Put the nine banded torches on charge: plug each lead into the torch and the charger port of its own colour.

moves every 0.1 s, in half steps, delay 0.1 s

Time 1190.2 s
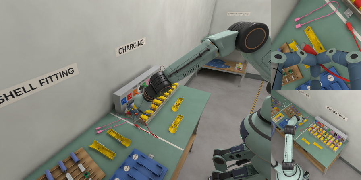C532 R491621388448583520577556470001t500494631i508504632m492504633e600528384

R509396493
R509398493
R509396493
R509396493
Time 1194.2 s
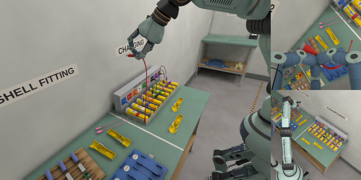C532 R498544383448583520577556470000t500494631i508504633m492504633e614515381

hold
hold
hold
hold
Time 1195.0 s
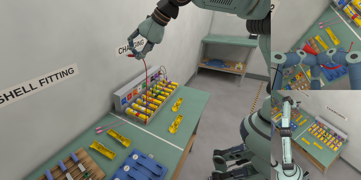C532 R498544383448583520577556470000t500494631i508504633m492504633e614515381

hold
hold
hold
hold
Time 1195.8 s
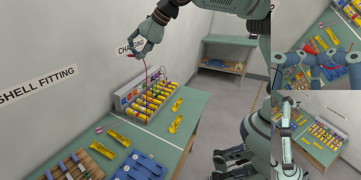C532 R498544383448583520577556470000t500494631i508504633m492504633e614515381

hold
hold
hold
hold
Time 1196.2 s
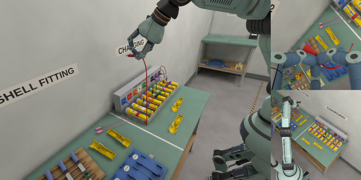C532 R498544383448583520577556470000t500494631i508504633m492504633e614515381

hold
hold
hold
hold
R504502498500504500500
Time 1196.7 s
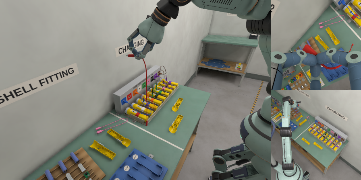C532 R498544383448583520577556470000t500494631i508504633m492504633e614515381

R510504499500508498500
R516506498498512496500
R522510496496518496500
R531512493496526496500
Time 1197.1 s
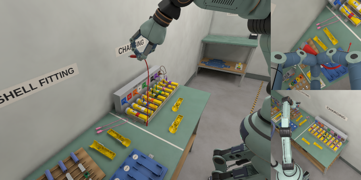C532 R501545382451584523576554464000t500494631i508504633m492504633e615515381

R539516492497530494500
R543518492497534492500m511495492
R543520492495536493500t500506496i488494491m512494491
R543520492495536493500t500507496i487493490m513493490
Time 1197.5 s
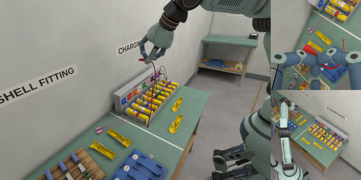C532 R510548381461587531567550445000t500494631i508504633m492504633e617513379

R545518494495536493500t500508495i486493489m514493489
R543518492493534493500
R539518494493532493500
R533514495494528495500t500507496i488494490m512494490
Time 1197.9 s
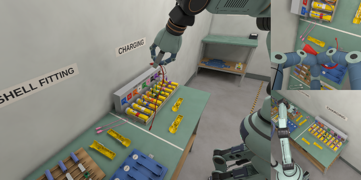C532 R520553380474590536552544427000t500494631i508504633m492504633e619512378

R527512495496522498500t500506497i489495492m511495492
R520508496496514498500t500505497i490495492
R512504497498510498500
R506502501i489494492
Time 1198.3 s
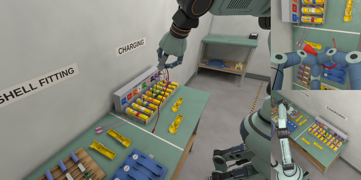C532 R526555379482591537540541418000t500494631i508504633m492504633e620511378

hold
R500500500
hold
hold
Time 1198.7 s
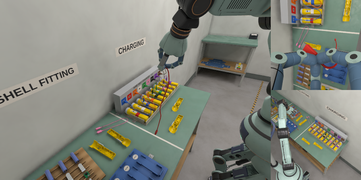C532 R526555379482591537540541418000t500494631i508504633m492504633e621511378

hold
hold
hold
hold
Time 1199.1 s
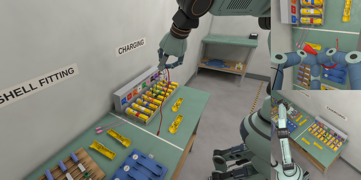C532 R526555379482591537540541418000t500494631i508504633m492504633e620511378

hold
hold
hold
hold
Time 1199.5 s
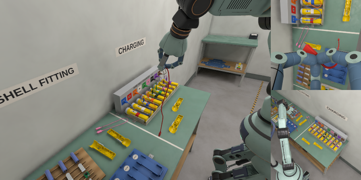C532 R526555379482591537540541418000t500494631i508504633m492504633e620511378

hold
hold
hold
hold
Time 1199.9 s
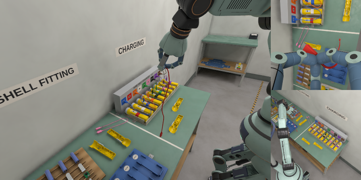C532 R526555379482591537540541418000t500494631i508504633m492504633e620511378

hold
hold
hold
hold
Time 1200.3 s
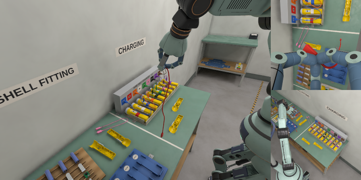C532 R526555379482591537540541418000t500494631i508504633m492504633e620511378

hold
hold
hold
hold
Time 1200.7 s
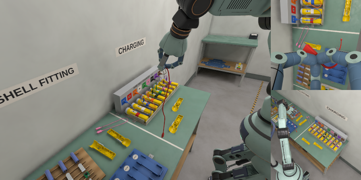C532 R526555379482591537540541418000t500494631i508504633m492504633e620511378

hold
hold
hold
hold
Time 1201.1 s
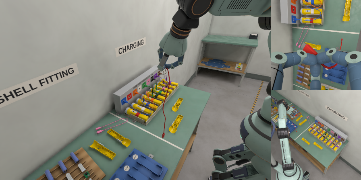C532 R526555379482591537540541418000t500494631i508504633m492504633e620511378

hold
hold
hold
hold
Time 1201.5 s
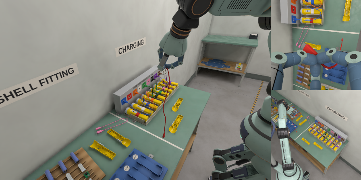C532 R526555379482591537540541418000t500494631i508504633m492504633e620511378

hold
hold
hold
hold
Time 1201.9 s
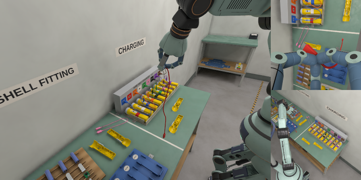C532 R526555379482591537540541418000t500494631i508504633m492504633e620511378

R500504500
R500506502
R500508502
R500514502
R497534506500498500500
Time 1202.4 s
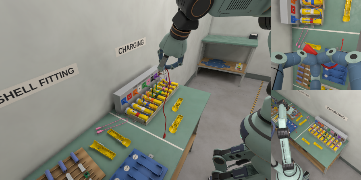C532 R526557379482591537540541418000t500494631i508504633m492504633e621511378

R495558512500496500500
R492578517500492500500
R490592525500490500500t500506496i489494491m512494491
R484598539500486500500t500507495i487493490m513493490
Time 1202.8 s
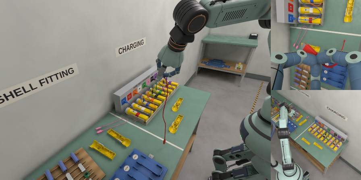C532 R525568381481591537543541420000t500494631i508504633m492504633e621510379

R481598556502484500500t500508495i486493489m514493489
R479590570502482500500t500509494i486492488m515492488
R476580578502480500500
R476574582502480502500i485492488
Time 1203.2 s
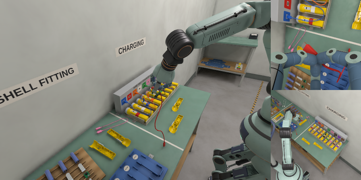C532 R520592395477591535553542427000t500494631i508504633m492504633e617513385

R476570582502480502500
R474570582502480500500
R474572582502480500500
R474570582502480502500
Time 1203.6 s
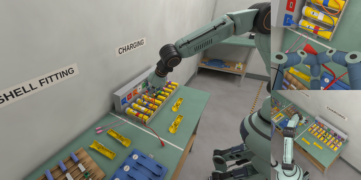C532 R515606411472590532563543435000t500494632i508504634m492504634e613516390

R476570582504482502500
R476570580504486502500
R474570578502486502500
R469572571505490509500
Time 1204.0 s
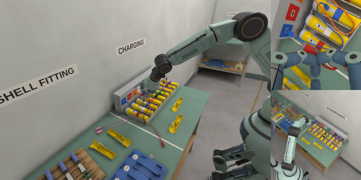C532 R509624431467590529571544445000t500494632i508504634m492504634e604527401

R468572559511494515500
R472558538514498517500
R478540520512500517500
R483528510511500515500
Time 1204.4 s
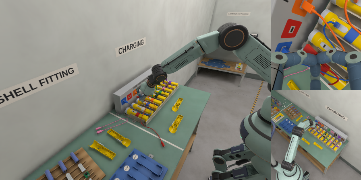C532 R503637442459585533569553451000t500494632i508504634m492504634e599534405

R487520507507500511500t500508495i487493489m513493489
R489514505503500506500t500506496i489494491m512494491
R492512503504500504500
hold
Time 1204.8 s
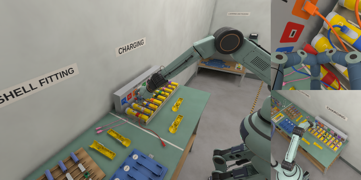C532 R500642444452579537565561454000t500494632i508504634m492504634e596538405

R498502500
hold
hold
R495496508502498502500
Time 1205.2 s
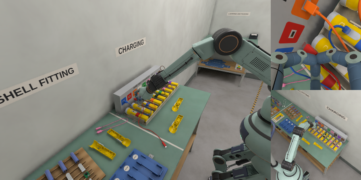C532 R499643444451578538564562455000t500494632i508504634m492504634e596539405

R489494513504498502500
R487496515504498502500
R487496515504496502500
R485494515504496502500
